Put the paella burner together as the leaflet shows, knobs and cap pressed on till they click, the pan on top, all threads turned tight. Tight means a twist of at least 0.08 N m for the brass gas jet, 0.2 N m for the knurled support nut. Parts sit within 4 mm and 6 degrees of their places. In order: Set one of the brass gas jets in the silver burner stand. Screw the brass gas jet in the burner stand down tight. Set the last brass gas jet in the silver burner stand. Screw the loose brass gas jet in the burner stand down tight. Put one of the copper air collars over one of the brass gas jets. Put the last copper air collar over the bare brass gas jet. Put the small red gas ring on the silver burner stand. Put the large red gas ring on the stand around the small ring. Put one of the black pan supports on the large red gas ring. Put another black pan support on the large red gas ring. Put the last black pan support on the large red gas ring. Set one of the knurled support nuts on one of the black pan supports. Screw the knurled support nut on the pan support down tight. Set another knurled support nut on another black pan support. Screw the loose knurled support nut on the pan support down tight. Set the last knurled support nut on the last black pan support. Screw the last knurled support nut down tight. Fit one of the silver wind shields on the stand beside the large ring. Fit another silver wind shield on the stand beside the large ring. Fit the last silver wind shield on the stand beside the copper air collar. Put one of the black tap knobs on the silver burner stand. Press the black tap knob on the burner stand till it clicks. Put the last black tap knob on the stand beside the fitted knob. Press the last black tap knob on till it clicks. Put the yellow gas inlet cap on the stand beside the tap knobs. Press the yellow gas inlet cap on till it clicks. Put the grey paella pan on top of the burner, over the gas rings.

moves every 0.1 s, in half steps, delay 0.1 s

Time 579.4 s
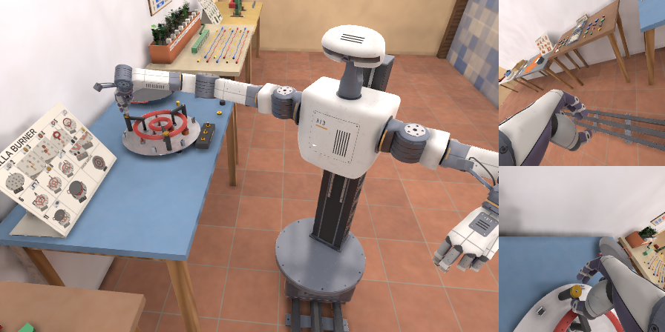C539 R359667563500600499445500584037t514521624i524573625m507573625r490540566l479539560e454637556 L608647355499600501583500556025t515473624i524433626m507433626r490460566l479460560e692634405

R500464500
R500482500
hold
hold
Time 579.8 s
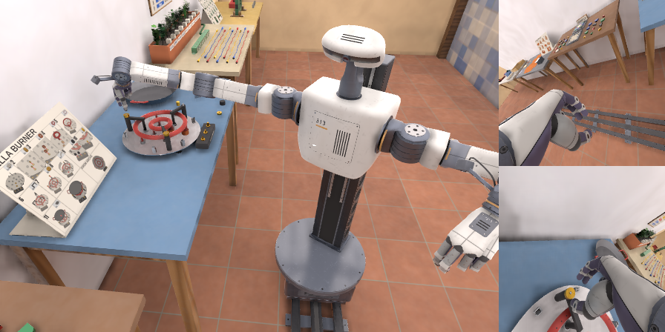C539 R359663563500600500445500584037t514521624i524573625m507573625r490540566l479539560e453636554 L608647355499600501583500556025t515473624i524433626m507433626r490460566l479460560e692634405

hold
Rt500497501i499505501m499496498
Rt500487502i497516502m498483487
Rt500475501i495526500m499475471
Rt501472498i494526497m501477456
Rt501480496i495517496m501488467
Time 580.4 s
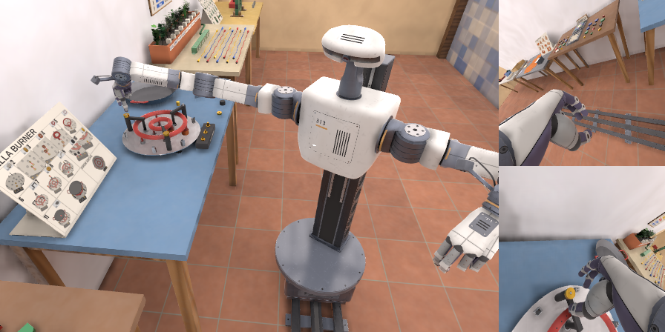C539 R359663563500600500445500584059t515498626i519598626m505547595r490540566l479539560e453636554 L608647355499600501583500556025t515473624i524433626m507433626r490460566l479460560e692634405

Ri496508498
Rt500496499m500499494
Rm500500496
hold
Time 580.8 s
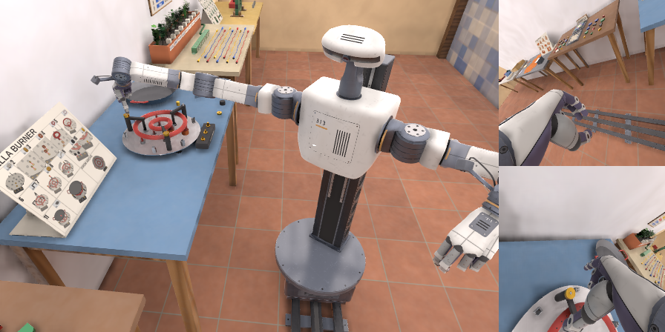C539 R359663563500600500445500584072t515488623i515606624m506543577r490540566l479539560e453636554 L608647355499600501583500556025t515473624i524433626m507433626r490460566l479460560e692634405

hold
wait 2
R500502500
Re502490504 L500502500e504488505
Re502484507 Le506480509
